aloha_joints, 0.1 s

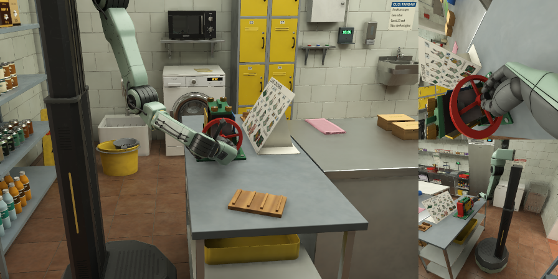R joints 51 18 61 60 -105 19, 492 -157 953, 1 100 0, 70 -1 -71, 13, tips 19 37 148, 32 69 150, 8 68 149, -13 52 68. Torso joints 783. Base. Camera 285 -1545 1460, 10 94 -33, 99 -11 0
[0.895, 0.322, 1.069, 1.047, -1.839, 0.335, 0.11, 0.019, 0.037, 0.148, 0.032, 0.069, 0.150, 0.008, 0.068, 0.149, -0.013, 0.052, 0.068, 0.783, 0.000, 0.000, 0.000]

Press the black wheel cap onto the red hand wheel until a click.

[0.900, 0.331, 1.057, 1.044, -1.842, 0.329, 0.00, 0.023, 0.061, 0.139, 0.028, 0.055, 0.145, 0.007, 0.057, 0.145, -0.013, 0.051, 0.068, 0.783, 0.000, 0.000, 0.001]
